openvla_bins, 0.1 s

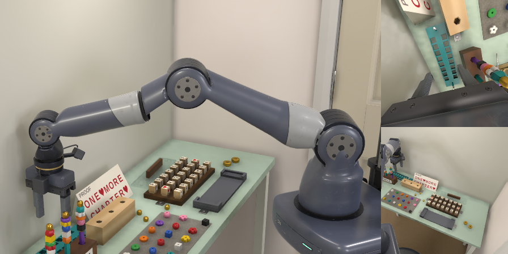R -330 212 1522, -1 94 34, 90 17 -41, 65. Base. Camera 836, 2 -94 -35

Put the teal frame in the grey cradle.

128 137 131 128 128 128 150 128 128 128
